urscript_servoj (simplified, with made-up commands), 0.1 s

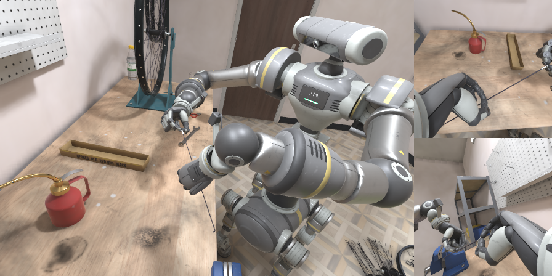R joints 42 67 -35 120 32 -6 92, 603 -171 1094, 34 88 -33, 87 -16 47, 0, tips 14 30 90, 16 44 92, 6 37 57, -8 34 52, -18 33 47. L joints 95 16 -69 67 94 -80 39, 644 -54 1045, -59 -32 -74, -79 42 45, 0, tips 15 -33 90, 17 -43 92, 5 -37 57, -8 -34 51, -18 -34 47. Torso joints 223. Camera 938 215 1413, -64 -55 -54, -71 69 13
right: servoj([0.7266, 1.1669, -0.6094, 2.0879, 0.5594, -0.0987, 1.6082])
right: rq_move(255)
right: set_thumb([0.014, 0.030, 0.090])
right: set_index([0.016, 0.044, 0.092])
right: set_middle([0.006, 0.037, 0.057])
right: set_ring([-0.008, 0.034, 0.052])
right: set_little([-0.018, 0.033, 0.047])
left: servoj([1.6544, 0.2706, -1.2108, 1.1633, 1.6431, -1.3878, 0.6730])
left: rq_move(255)
left: set_thumb([0.015, -0.033, 0.090])
left: set_index([0.017, -0.043, 0.092])
left: set_middle([0.005, -0.037, 0.057])
left: set_ring([-0.008, -0.034, 0.051])
left: set_little([-0.018, -0.034, 0.047])
set_torso([0.223])

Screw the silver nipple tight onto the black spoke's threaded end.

right: servoj([0.7260, 1.1657, -0.6090, 2.0868, 0.5579, -0.0970, 1.6072])
right: set_thumb([0.014, 0.030, 0.091])
left: set_thumb([0.015, -0.036, 0.089])
left: set_index([0.016, -0.041, 0.090])
left: set_ring([-0.008, -0.035, 0.051])
